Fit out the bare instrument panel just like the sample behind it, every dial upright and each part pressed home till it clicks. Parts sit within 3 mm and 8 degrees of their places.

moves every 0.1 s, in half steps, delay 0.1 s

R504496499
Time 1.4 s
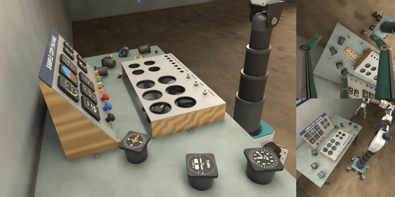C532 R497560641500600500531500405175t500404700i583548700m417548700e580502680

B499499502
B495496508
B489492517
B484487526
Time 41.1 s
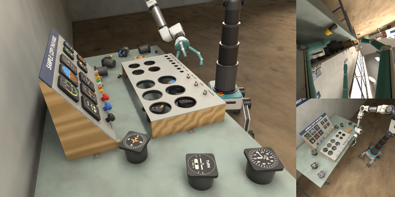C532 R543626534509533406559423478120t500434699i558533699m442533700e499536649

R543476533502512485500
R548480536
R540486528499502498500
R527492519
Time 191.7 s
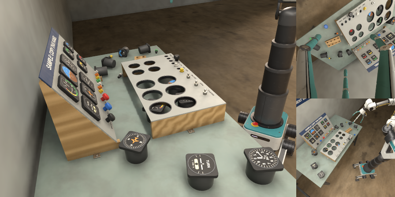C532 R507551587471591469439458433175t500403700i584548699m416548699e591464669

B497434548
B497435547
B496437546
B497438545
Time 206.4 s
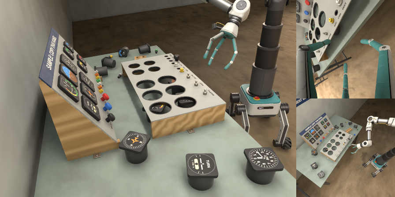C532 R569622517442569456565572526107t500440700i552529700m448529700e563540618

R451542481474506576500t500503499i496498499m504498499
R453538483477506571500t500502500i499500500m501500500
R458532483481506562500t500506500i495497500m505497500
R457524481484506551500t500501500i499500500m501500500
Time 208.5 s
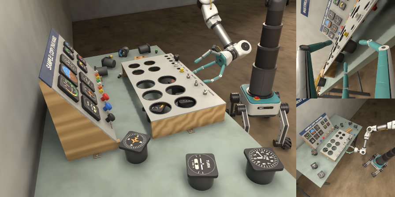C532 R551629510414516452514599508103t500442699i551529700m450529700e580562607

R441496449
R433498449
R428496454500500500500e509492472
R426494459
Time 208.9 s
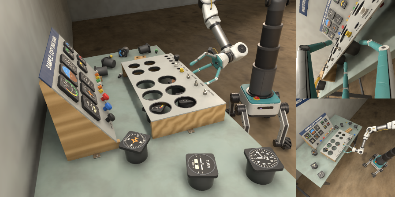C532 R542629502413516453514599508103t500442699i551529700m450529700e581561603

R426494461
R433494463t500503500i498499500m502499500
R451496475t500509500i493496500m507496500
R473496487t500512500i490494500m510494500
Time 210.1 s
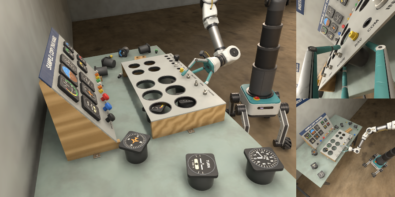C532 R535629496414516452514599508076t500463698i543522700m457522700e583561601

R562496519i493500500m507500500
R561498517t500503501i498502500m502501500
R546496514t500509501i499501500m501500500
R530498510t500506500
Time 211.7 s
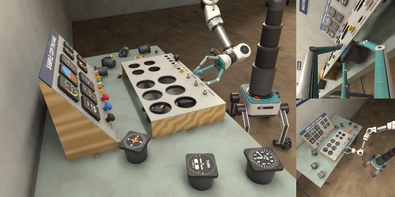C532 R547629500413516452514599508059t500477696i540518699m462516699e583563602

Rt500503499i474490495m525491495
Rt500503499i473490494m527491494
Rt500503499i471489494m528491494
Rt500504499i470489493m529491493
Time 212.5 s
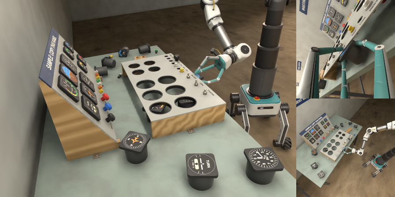C532 R549629500413516452514599508051t500486693i540515699m463512698e584562601

R562490519t500497501i471491494m528494494
R562490519t500482505i488500500m508502501
R558474519t500483505i486499500m509502501
R551442516i484499500m512502501
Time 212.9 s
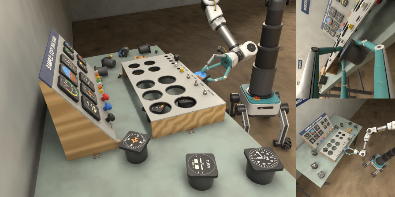C532 R558628503414516452514599508060t500474698i539517700m462515700e585564602

R548402513i482497499m516500499
R548370515i481496498m518498498
R551352516i492497499e457450504
R553344518i504500500m497499500e462448499
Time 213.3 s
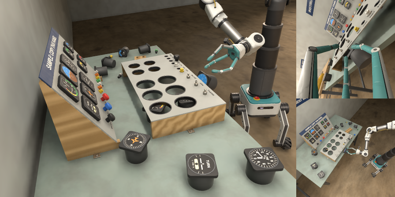C532 R566613506414516452514599508043t500468699i520516699m478517699e579558603

R551348516i508501500m494500500
R546364516
R521402508i503500500
R484452496
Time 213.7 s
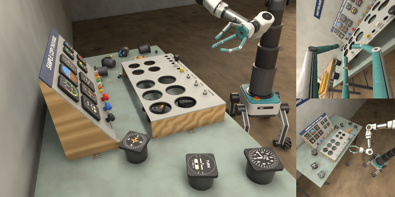C532 R574590508414516452514599508050t500468699i527516699m473516699e575551603

R446496487
R421522479
R427526480
R452518487
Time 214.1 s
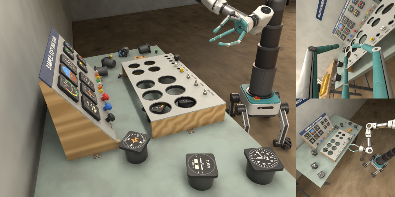C532 R566588506413516453514599508050t500468699i527516699m473516699e572549605

hold
hold
hold
hold
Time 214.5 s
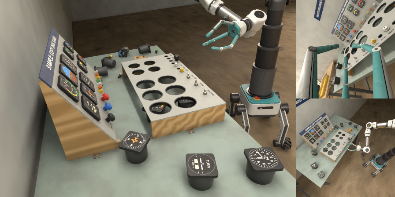C532 R561590504413516453514599508050t500468699i527516699m473516699e572549605

hold
hold
hold
hold
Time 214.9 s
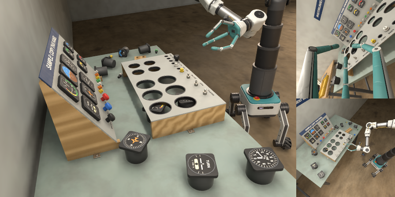C532 R561590504413516453514599508050t500468699i527516699m473516699e572549605

R501504504485500492500t500497500i503502500m497501500
R499512504470500484500
R495520506460498476500t500492500i507504500m493504500
R495522504455498474500t500497500i502501500m497501500
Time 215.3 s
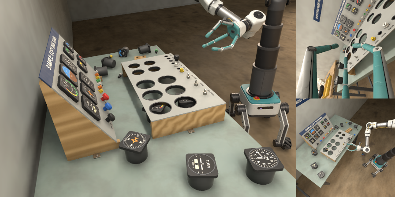C532 R561592504415516450521598496059t500464699i531518699m469518699e571550607

R495524504452498472500t500494500i506503500m494503500e490504524
R495524504452498470500t500497500i503502500m497501500
R495524504454498472500t500492500i507504500m493504500
R493522506456498471500t500497500i502501500m498502500
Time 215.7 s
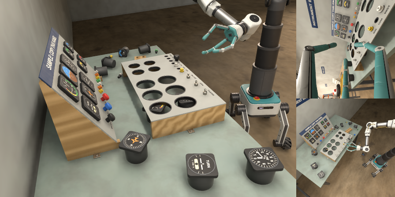C532 R560596504418516445536589471072t500457699i537521699m463521699e570551611

R495522506459498473500t500494500i506503500m494504500
R497520505459498473500t500498500i503502500m498502500
R497522505458498471500t500493500i507504500m493504500
R495522504457498469500t500498500i502502500m498501500
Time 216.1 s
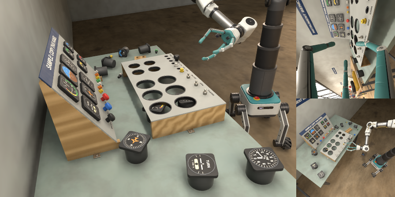C532 R559600504421515441549573452085t500451699i543524699m458525699e570552614

R495522504459498468500t500493500i506503500m494503500
R495520504462498470500t500497500i502501500m498501500
R495520504462498470500t500493500i506504500m494503500
R495522504461498468500t500498500i502501500m498501500
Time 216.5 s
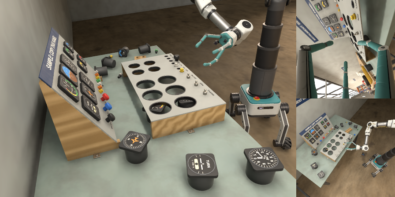C532 R558604504424515437561550439097t500445699i547527699m453527699e569553618

R493522506459498466500t500494500i506504500m494503500
R495524506458496464500t500498500i502501500m498501500
R495524506458496464500t500493500i506504500m494504500e497500518
R495524504460498464500t500498500i502501500m498501500
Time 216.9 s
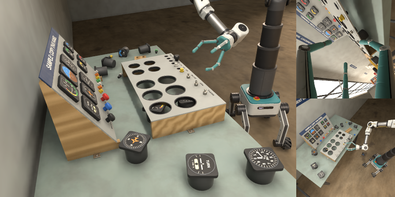C532 R557609505428515432569522431108t500439699i552530699m448530699e569554621

R495522504463498465500t500494500i506503500m494504500
R497520503466498468500t500490500i509505500m491505500
R497514505476498476500t500485500i513508500m487508500
R499506502485498486500t500484500i514508500m486508500
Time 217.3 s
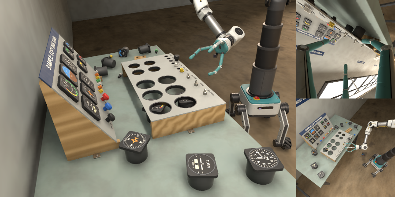C532 R556612504431514429572496430134t500426700i563537699m437537700e569555623

R501502502t500484500i514508500m485508500
Rt500484500i514508500m485508500
R502498501498500499500t500489500i510506500m490506500
hold
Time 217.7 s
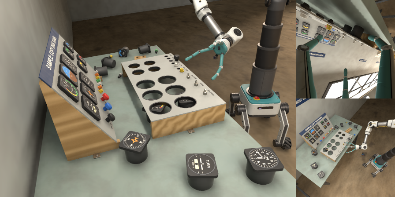C532 R556613504432514428572492431175t500405700i582548699m417548700e569555624

hold
hold
R524492489509504487500t500503500i497498500m503498500
R545486474517508474500t500506502i492495503m508495503
R569480459527512459500t500501500i499499500m501499500
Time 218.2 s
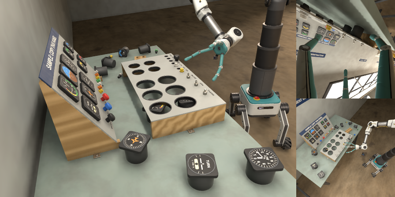C532 R557613504432517429571490430174t500406700i581547700m419547700e569555623

R582482453531514451500t500503499i497498499m502499499e514498448
R580482454531514451500i499500499
R573486458529514456500t500504499i497498499m503499499
R565486460528514460500t500505500i496498500m504498500
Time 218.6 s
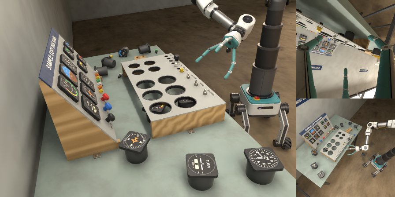C532 R569613497435546439562486423166t500410699i577545700m422545700e572556614

R565486460528514460500t500506500m504498500
R565486460528516460500t500506500i496498500m504497500
R565486458528516460500t500505500i496498500m504498500
R562488461527516463500t500504500i496498500m504498500
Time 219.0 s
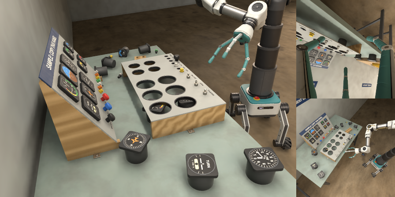C532 R580613491443568453552486416152t500418699i572541700m428542700e579557602

R561488459527516465500t500505500i496498500m504498500
R566488456532520461500t500506500i496498500m504498500
R575486449535524456500t500506500i496498500m504497500
R575488449535522456500t500504500i496497500m504497500
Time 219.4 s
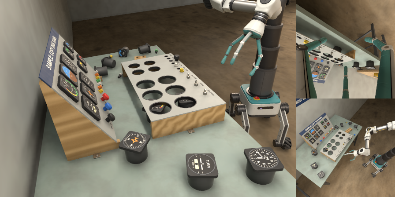C532 R591613485455585471540491409140t500425699i566539700m433539700e589556587

R567490457531518464500i496497500m504497500
R545490474520512475500t500506501i494496501m506496501
R528492488511508486500t500512501i487492501m514492501
R512494497505504494500t500499500i500500499m500501500
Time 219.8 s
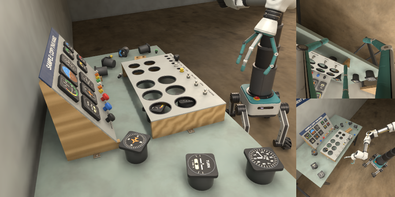C532 R601612479470595490530499405125t500432700i560534700m440534700e600553575

Ri505503499m495503499
hold
R502496501500500500500
hold
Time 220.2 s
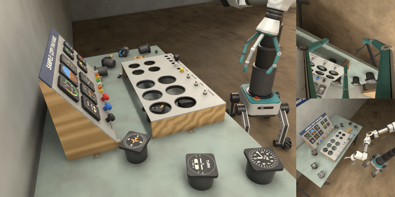C532 R602612479472596492529500404129t500429700i562536699m438536699e601552574

hold
B499499499
B493501496
B482504489
B469507480
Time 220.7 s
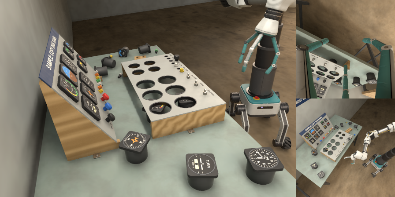C532 R600613483472596493527501404129t500429700i562536699m438536699e601552579

B457510473
B448512468
B441514463
B438515461
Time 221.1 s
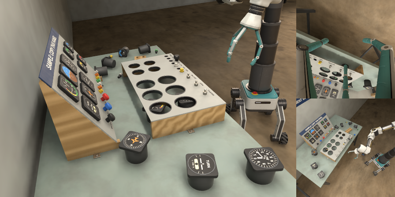C532 R592612514471596495518500402129t500429700i562536699m438536699e601552609

B437515461
B441514462
B446512465
B455510471
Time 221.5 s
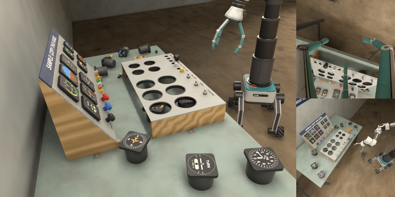C532 R587612552471596498507500400129t500429700i562536699m438536699e606552645

B465507478
B478505486
hold
hold
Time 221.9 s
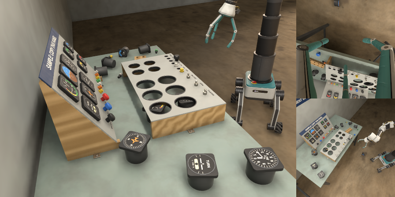C532 R586612568471596499503500400130t500429700i562536699m438536699e609552659

hold
hold
hold
hold
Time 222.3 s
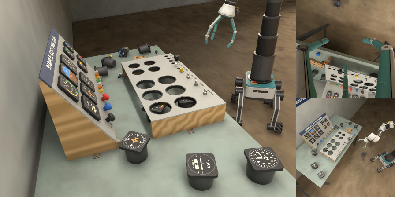C532 R585612567471596499503500400130t500429700i562536699m438536699e609552659

hold
R507500531506482498500
R510502564509464495500t500501500i499499500m501499500
R513508600514444492500i499500500m501500500
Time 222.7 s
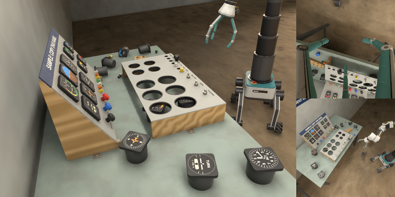C532 R586612570472596499510502401129t500429700i562535699m438535699e606553663

R514510619517432489500m501500500
R514512627519428488500i499500500m501500500
R515512623517428489500
R515510608516436489500
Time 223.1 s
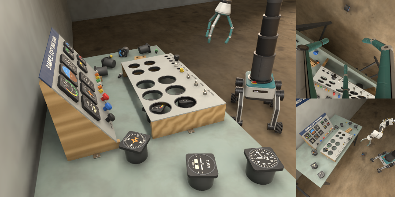C532 R588615589478597498547509412128t500430700i561535699m439535699e596553682

R515508594514444490500i499499500m501499500
R514506590512446490500t500505501i493496501m507496501
R514508596512444490500t500502500i499499500m501499500
R514508604512440490500t500504500i495497500m505497500
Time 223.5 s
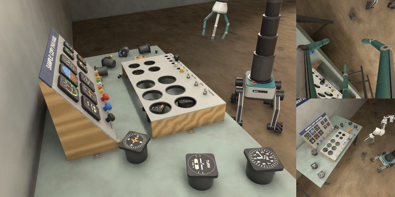C532 R590617605483599499573512433119t500433700i557533700m443533700e589549697

R515510608510438491500t500499500i503501500m497501500
R514508598510442491500t500498500
R512508590508446491500t500499500i502501500m498501500
R513508592507444490500
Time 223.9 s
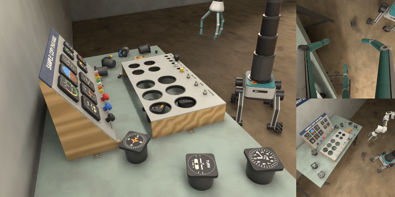C532 R592619621488599499592510461123t500432700i559534700m441534700e584541712

R514510604507438490500
R516510618507430488500t500504500i494497500m506497500
R516512627505424488500t500501500i499500500m501500500
R515522623505426488500t500503500i496498500m504498500
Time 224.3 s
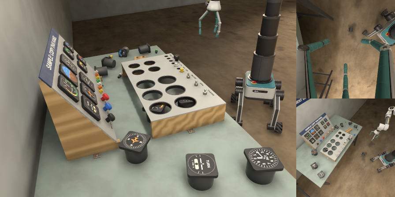C532 R594621639494600499600505498115t500435700i555532700m445532700e580527727

R514538611503434489500t500499500i502501500m497501500
R512578576502454491500m498501500
R506616542
R505646515
